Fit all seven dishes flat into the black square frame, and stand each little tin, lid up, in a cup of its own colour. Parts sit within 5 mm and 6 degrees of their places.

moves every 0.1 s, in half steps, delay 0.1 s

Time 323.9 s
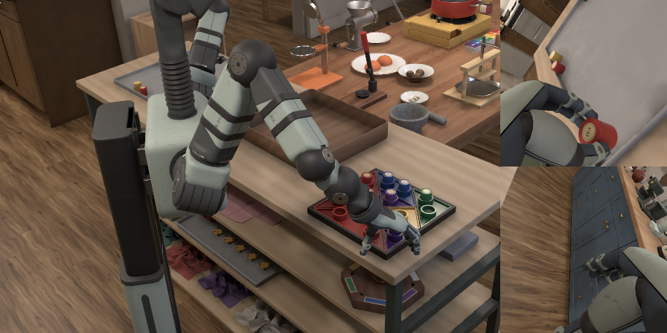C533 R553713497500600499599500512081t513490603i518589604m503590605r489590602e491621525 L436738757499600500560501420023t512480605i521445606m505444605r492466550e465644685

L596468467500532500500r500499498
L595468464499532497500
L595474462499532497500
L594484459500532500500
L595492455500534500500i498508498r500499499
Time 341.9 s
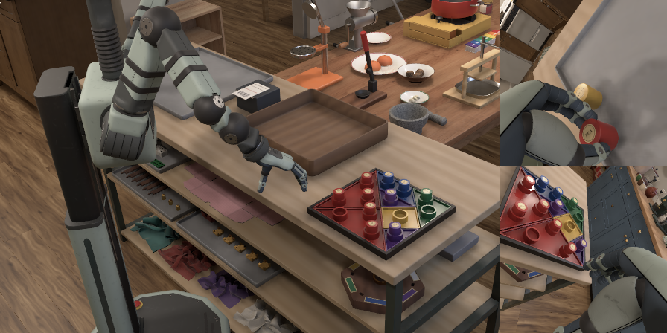C533 R501713559500600499599500512081t513490603i518589604m503590605r489590602e440621587 L373748807500600500564500423023t513480604i520445606m505444605r492466553e412646749

L540448491500512500500r500500498
L571460486500520500500t502486497r500500498
L596474480500528500500
L605482476500532500500r500500498
L606486474500534500500
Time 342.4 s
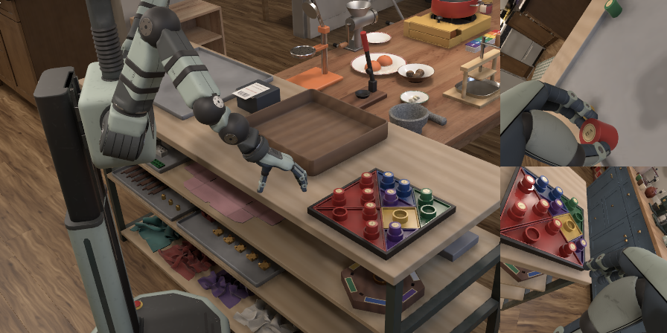C533 R501713559500600499599500512081t513490603i518589604m503590605r489590602e440621587 L394739803500600500547500412023t513481604i520445606m505445605r492466550e420638738

R496498498 L605488471500534500500
L604488469500534500500r500499498
L602486465501534498500
L601486462499536497500
L600486460498536499500
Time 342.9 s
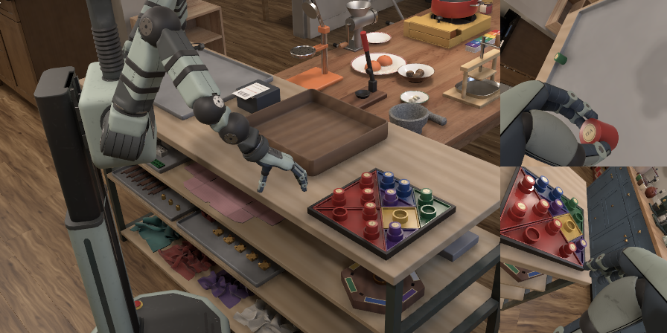C533 R501713559500600499599500512081t513490603i518589604m503590605r489590602e439621587 L420737795499600500519500402023t513481604i520445606m505445605r492465547e429633726

L598486459500536500500r500499499
L593486456501536498500
L592486454501536498500
L589484450500536500500
L585486448498538499500
